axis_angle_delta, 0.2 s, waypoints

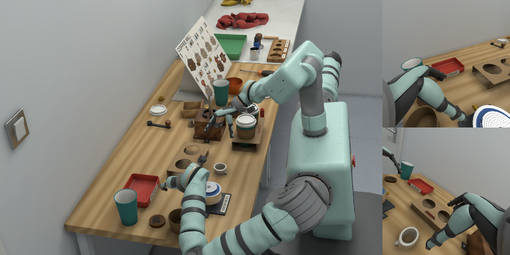R 391 -357 141, 17 34 -92, 98 4 20, 60, tips 13 -10 103, 13 89 104, 5 36 62. L 472 -74 100, -6 -58 -81, -100 3 5, 81, tips 13 10 103, 18 -88 105, 3 -89 105. Base. Camera 72 1201 1182, 22 -81 -54, -97 -22 -6

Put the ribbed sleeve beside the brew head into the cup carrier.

right position: -3.3 -1.6 1.0; rotation: 0.41 0.62 0.66 8.7; gripper: 6.0; thumb: 0.0 0.0 0.0; index: 0.0 0.0 0.0; middle: 0.0 0.0 0.0
left position: -0.6 3.9 -0.4; rotation: 0.37 -0.08 0.93 8.1; thumb: 0.0 0.0 0.0; index: 0.0 -0.1 -0.1; middle: 0.0 0.0 0.0
base: 0.0 0.0 0.0
